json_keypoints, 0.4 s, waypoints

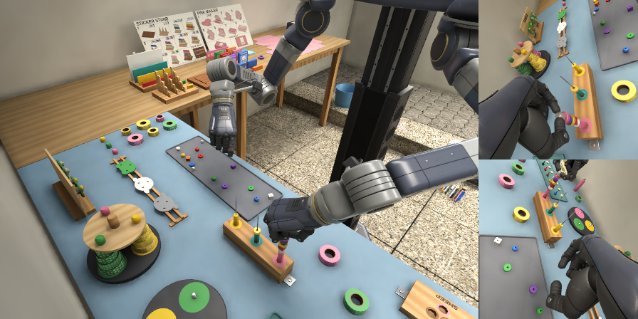R 472 -162 943, 2 2 -100, 62 78 3, 10, tips 17 29 106, 18 66 108, 7 43 74, -10 40 66, -22 39 59. L 584 147 943, 1 -2 -100, -40 92 -2, 2, tips 18 -34 106, 19 -57 108, 7 -45 62, -10 -43 56, -22 -42 51. Base. Camera 907 356 1444, -53 -58 -62, -74 67 0
{"right": {"points": [469.8, -163.7, 1062.9, 462.8, -173.5, 942.6, 481.7, -149.7, 943.4], "thumb": [17.1, 28.9, 106.0], "index": [17.7, 65.5, 107.8], "middle": [6.6, 43.0, 74.1], "ring": [-9.6, 40.1, 65.9], "little": [-21.5, 39.2, 59.1]}, "left": {"points": [582.2, 149.6, 1062.9, 579.2, 156.9, 942.7, 587.9, 137.0, 943.2], "thumb": [18.1, -34.1, 106.1], "index": [18.6, -56.7, 107.9], "middle": [6.7, -44.9, 62.5], "ring": [-10.2, -43.2, 55.8], "little": [-22.0, -41.9, 51.0]}, "base": [0.0, 0.0, 0.000]}

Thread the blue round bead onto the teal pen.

{"right": {"points": [470.3, -164.1, 1062.3, 462.8, -174.4, 942.0, 482.3, -149.9, 942.8], "thumb": [17.0, 29.0, 106.0], "index": [17.7, 65.5, 107.7], "middle": [6.6, 43.1, 74.3], "ring": [-9.7, 40.4, 65.7], "little": [-21.4, 39.3, 59.2]}, "left": {"points": [584.0, 146.4, 1061.4, 585.9, 153.9, 941.2, 579.6, 134.8, 941.6], "thumb": [17.9, -38.2, 104.3], "index": [19.2, -52.7, 105.9], "middle": [6.7, -44.4, 62.7], "ring": [-10.4, -42.7, 56.0], "little": [-20.9, -40.1, 51.7]}, "base": [0.2, 0.8, 0.000]}
